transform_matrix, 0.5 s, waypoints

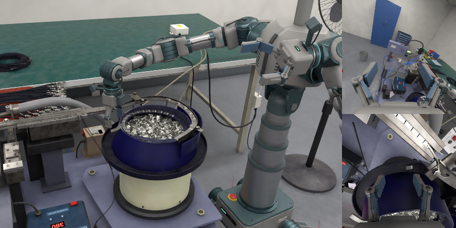R 609 -277 60, -5 -2 -100, -82 -56 5, 68. L 509 313 523, 98 -20 -7, -17 -93 32, 96. Base. Camera 1035 860 815, -44 -74 -51, -87 48 6
right matrix: 0.564 -0.825 -0.048 0.609 -0.826 -0.563 -0.025 -0.277 -0.006 0.054 -0.999 0.060; gripper: 0.068
left matrix: 0.132 -0.166 0.977 0.509 0.303 -0.932 -0.199 0.313 0.944 0.322 -0.073 0.523; gripper: 0.096
base: 0.000 0.000 0.000

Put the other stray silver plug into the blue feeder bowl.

right matrix: 0.565 -0.824 -0.042 0.610 -0.825 -0.564 -0.027 -0.277 -0.002 0.050 -0.999 0.052
left matrix: 0.131 -0.166 0.977 0.509 0.302 -0.932 -0.199 0.313 0.944 0.321 -0.072 0.523
